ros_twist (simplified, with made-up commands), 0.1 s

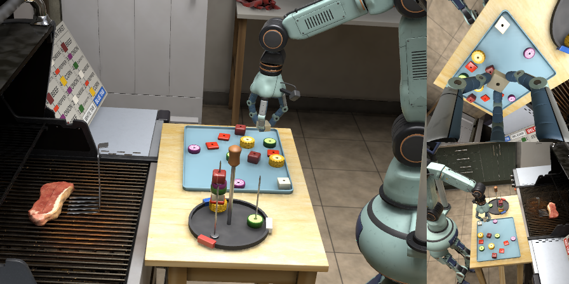R 371 40 1102, 2 0 -100, 82 58 1, 31, tips 0 -22 146, 22 12 146, -21 12 146. Base. Camera 18 1499 1832, 28 -83 -47, -94 -35 6

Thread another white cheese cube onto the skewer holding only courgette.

twist: {linear: {x: -0.054, y: 0.215, z: 0.067}, angular: {x: 0.03, y: -0.05, z: -0.27}}
gripper: {position: 0.016}
thumb: {thumb_x: 0.000, thumb_y: 0.000, thumb_z: 0.000}
index: {index_x: 0.000, index_y: 0.000, index_z: 0.000}
middle: {middle_x: 0.000, middle_y: 0.000, middle_z: 0.000}
cmd_vel: {linear: {x: 0.000, y: 0.000}, angular: {z: 0.00}}
